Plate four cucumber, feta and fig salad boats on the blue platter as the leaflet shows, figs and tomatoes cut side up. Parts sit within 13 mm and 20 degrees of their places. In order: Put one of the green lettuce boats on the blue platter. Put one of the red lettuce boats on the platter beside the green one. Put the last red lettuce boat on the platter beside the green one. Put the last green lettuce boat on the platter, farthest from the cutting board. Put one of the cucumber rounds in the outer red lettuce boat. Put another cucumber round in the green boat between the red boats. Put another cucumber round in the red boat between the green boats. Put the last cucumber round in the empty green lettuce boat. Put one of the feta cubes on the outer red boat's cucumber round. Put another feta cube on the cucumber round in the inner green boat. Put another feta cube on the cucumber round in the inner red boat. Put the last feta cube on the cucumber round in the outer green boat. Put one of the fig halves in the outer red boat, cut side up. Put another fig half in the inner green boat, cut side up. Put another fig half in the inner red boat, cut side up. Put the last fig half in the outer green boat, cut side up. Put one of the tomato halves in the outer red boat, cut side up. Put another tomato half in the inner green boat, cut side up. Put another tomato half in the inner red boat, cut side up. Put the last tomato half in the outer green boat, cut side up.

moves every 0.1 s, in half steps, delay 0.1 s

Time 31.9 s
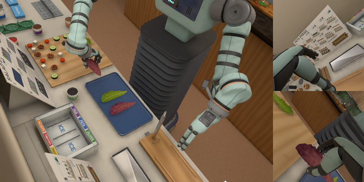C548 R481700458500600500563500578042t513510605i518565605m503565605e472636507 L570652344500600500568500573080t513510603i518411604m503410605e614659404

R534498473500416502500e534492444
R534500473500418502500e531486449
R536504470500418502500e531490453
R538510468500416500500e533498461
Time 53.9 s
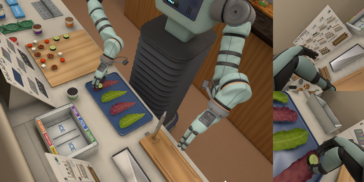C548 R493713442500600500445500417035t512516605i518563605m503564606e473649526 L570652344500600500568500573080t513510603i518411604m503410605e614659404

R468424529500506498500e466452527
R443438549500508500500e465450552
R419462569500510500500e468450573
R407482579500512500500e476452582
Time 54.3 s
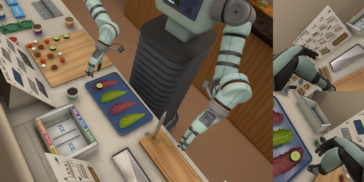C548 R481700452500600499440500420036t512515605i518563605m503564606e465638538 L570652344500600500569500573080t513510603i518411604m503410605e614658404

R405494581500514500500e483454579
R407498581502516500500
R407498579502516500500m500499500
R406496577500514500500
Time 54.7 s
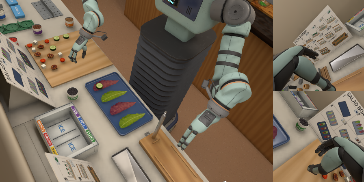C548 R459700469501600500431500427036t512515605i518563605m503564606e463628555 L570652345500600500568500573080t513510603i518411604m503410605e614659404

R407498579500514500500
R407498581500514502500
R408498578500514502500e506462538
R412502576500512500500e504466526
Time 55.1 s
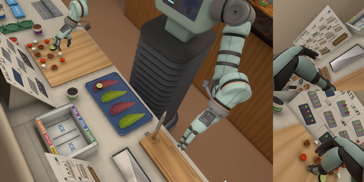C548 R440700484500600500425500434036t512515605i518563605m503563606e464622564 L570652345500600500568500573080t513510603i518411604m503410605e614659404

R421508566500510500500e505480519
R446520546e503500508
R472524526500504502500e502512500
R490516512
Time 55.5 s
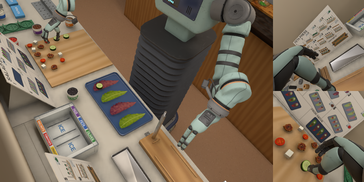C548 R425704497501600500421500439036t512515605i518563605m503563606e465617569 L570652345500600500568500573080t513510603i518411604m503410605e614658404

hold
hold
hold
hold
hold
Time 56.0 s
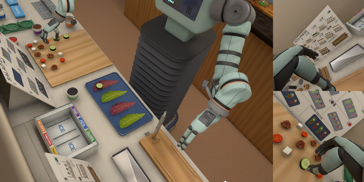C548 R425705497500600500420500439036t512515605i518563605m503563606e465618568 L570652345500600500568500573080t513510603i518411604m503410605e614658404

R504498499
hold
R502496500
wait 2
R502508502t500498500i500502500m500502500
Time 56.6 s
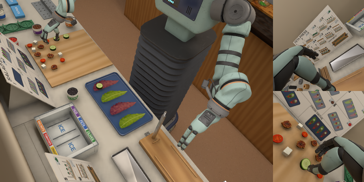C548 R425705497500600500420500439036t512515605i518563605m503563606e465619568 L570652345500600500568500573080t513510603i518411604m503410605e614658404

R504522501t500497500i500504500m500504500
R504534501t500497500
R502542502
R502536502
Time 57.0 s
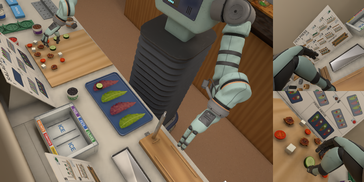C548 R425713497500600500420500439042t512512605i518567605m503567606e465624567 L570652345500600500568500573080t513510603i518411604m503410605e614658404

R502524500
R502512500
hold
hold
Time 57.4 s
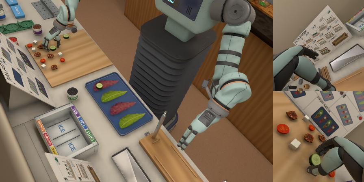C548 R425717497500600500420500439043t512512605i518567605m503567606e466627566 L570652345500600500568500573080t513510603i518411604m503410605e614658404

Rt500504500i500497500m500497500
Rt500510500i500491500m500491500
Rt500512500i500488500m500488500
Rt500504499i500498499m500498499
Rt501507498i500497499m500498499
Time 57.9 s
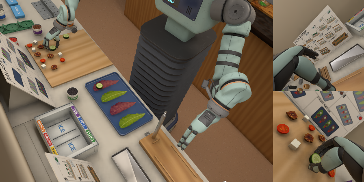C548 R425717497500600500420500439027t512519605i518559606m503559606e466627566 L570652345500600500568500573080t513510603i518411604m503410605e614658404

hold
R502494502
R502478502i499496499m500497499
R504456497
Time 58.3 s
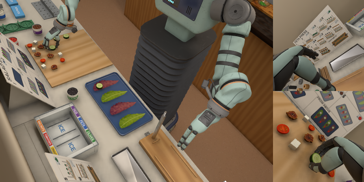C548 R425715497500600500420500439026t513521604i518560605m503560605e466626566 L570652345500600500568500573080t513510603i518411604m503410605e614658404

R518434485
R538420468t500503500i500498500
R564438444e490480485
R586466425502500500500t500505500i500497500
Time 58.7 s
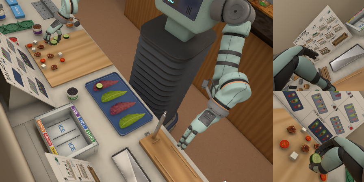C548 R433701490500600500420500439027t513520604i518559605m503560605e464619567 L570651345500600500568500573080t513510603i518411604m503410605e614659404

R595486415t500507499i500496500
R596494413i500496499m501497499
R596496413m501496499
R597498415i500496499e502552419
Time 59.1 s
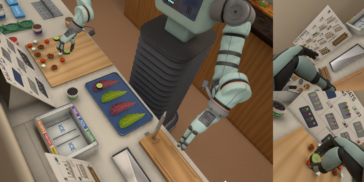C548 R451700473500600500420500440026t513521605i518559605m503560605e463626559 L570652344500600500568500573080t513510603i518411604m503410605e614659404

R597498415e507550412
R597496415e516552407
R595496415e524550403
R595498415e533546398
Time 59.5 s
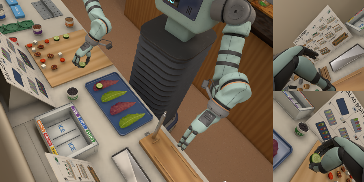C548 R473700454500600501420500440026t513521605i518558605m504559605e465638540 L570652345500600500568500573080t513510603i518411604m503410605e614658404

R595498417500502500500e543542397
R595498417e551536397
R592506422498500500500e557530405
R582514429e558524417
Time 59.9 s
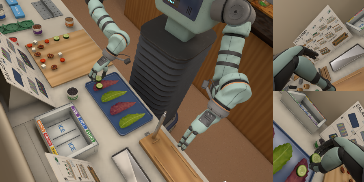C548 R494700435500600501420501440026t513521605i518558605m504559605e475647517 L570652344500600500568500573080t513510603i518411604m503410605e614659404

R554528456e547518447
R525534480
R506522497
R499506504
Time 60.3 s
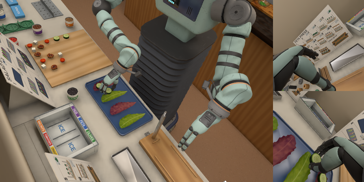C548 R504707426500600501420500440026t513521605i518558605m504559605e485652504 L570652344500600500568500573080t513510603i518411604m503410605e614659404

hold
hold
hold
hold
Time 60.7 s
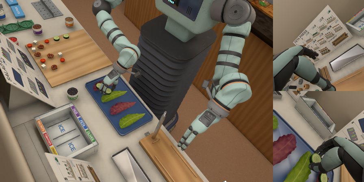C548 R504707426500600500420500440026t513521605i518558605m504559605e485652504 L570652344500600500568500573080t513510603i518411604m503410605e614659404

hold
R499498504
hold
R498496502
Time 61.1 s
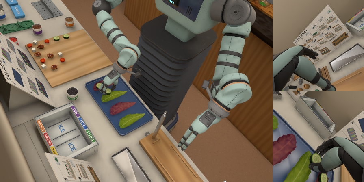C548 R504708426500600500420500440026t513521605i518558605m504559605e485652505 L570652344500600500568500573080t513510603i518411604m503410605e614659404

hold
hold
R501508504t500507498m500497500
R501518504
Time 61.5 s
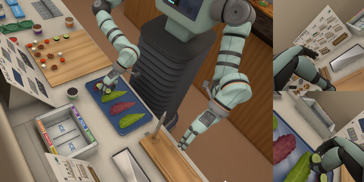C548 R504708426500600500420500440026t513521605i518558605m504559605e485652505 L570652344500600500568500573080t513510603i518411604m503410605e614659404

R501528504
R501534504
R501530504
R500520502
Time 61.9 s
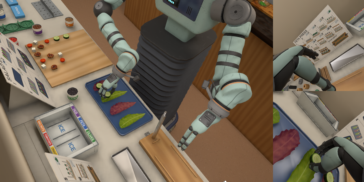C548 R504716426500600500420500440026t512521604i518558605m504559606e487655505 L570652344500600500568500573080t513510603i518411604m503410605e614659404

R500508502
hold
hold
R498498502t500505499i500497499m500498499
R500500502t500502500i500499500m500499500
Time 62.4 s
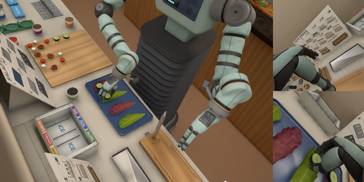C548 R504717426500600500420500440026t512521604i518558605m504559606e488655505 L570652344500600500568500573080t513510603i518411604m503410605e614659404

Rt500499500i500501500m500501500
Rt500499500i500502500m500501500
Rt500498500i500502500m500502500
R499494504t500498500i500503500m500503500
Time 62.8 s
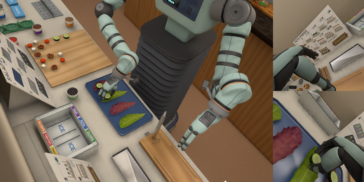C548 R504717426500600500420500440029t512519604i518560605m503561606e488655505 L570652344500600500568500573080t513510603i518411604m503410605e614659404

R499476504t500497500i500503500m500503500e491490497
R497456505i500502500e484484500
R487434518500502500500e472480514
R471422539
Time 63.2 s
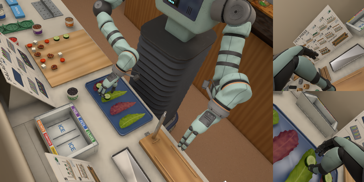C548 R503711427500600500420500440035t512516604i518563605m503564606e486653505 L570652344500600500568500573080t513510603i518411604m503410605e614659404

R447438564500502500500t501499500
R426466588500504500500
R419486597500506500500e446470597
R416494599502506500500e452462600
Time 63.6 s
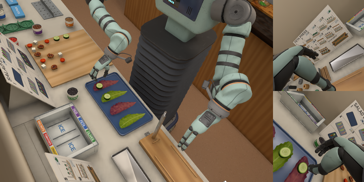C548 R488700445500600499418499443035t513516604i518563605m503564606e472647524 L570652345500600500569500573080t513510603i518411604m503410605e614659404

R416498599502506500500e461458603
R418498599502506500500e471454603
R418498599502506500500e479450602
R418498599500506500500e488444597
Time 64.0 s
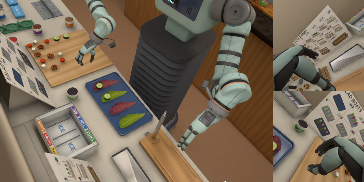C548 R469700466500600500416500446036t513515604i518563605m503564606e465637548 L570652345500600500568500573080t513510603i518411604m503410605e614659404

R418498599500506500500e495440590
R418498599500506500500e502438581
R419498597500506500500e509442572
R417496597502506502500e511440563
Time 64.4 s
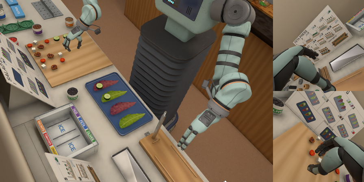C548 R453700485501600500414500450036t513515604i518563605m503564606e464626563 L570652345500600500568500573080t513510603i518411604m503410605e614659404

R419496597500506502500e514444555
R419498597500504500500e515450544
R423502592500504500500e513460532
R431508583500504500500
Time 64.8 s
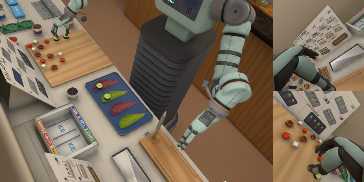C548 R432700509500600500412500453036t513515604i518563605m503564606e468611577 L570652345500600500568500573080t513510603i518411604m503410605e614659404

R452518560
R475524534
R490516514500502502500
R499504504
